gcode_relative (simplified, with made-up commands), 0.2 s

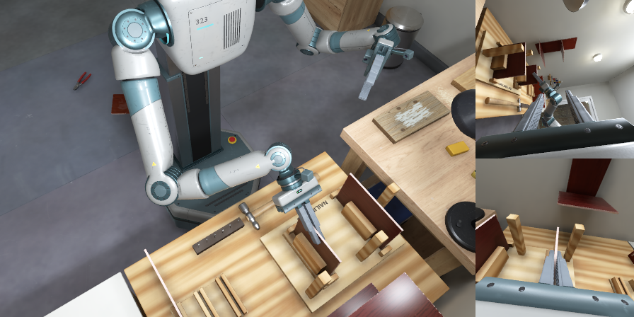R 729 -41 971, 83 1 -56, 1 -100 0, 5. L 464 323 1129, 53 -85 0, 0 0 100, 57. Base. Camera 897 -455 1987, -43 31 -85, 54 84 3

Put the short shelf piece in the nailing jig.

T1 G91 G1 X1.0 Y0.1 Z-1.7 A0.0 B0.0 C0.0 S0.1
